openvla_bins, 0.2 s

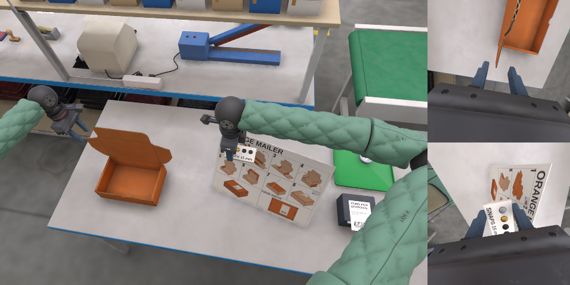R 60 24 927, 7 50 86, 20 -85 48, 55. L -520 -32 1097, 27 56 78, -18 83 -53, 41. Base. Camera 1125, -6 -52 -85

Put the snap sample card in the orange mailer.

93 141 134 128 128 128 111 128 128 128 128 128 128 94 128 128 128
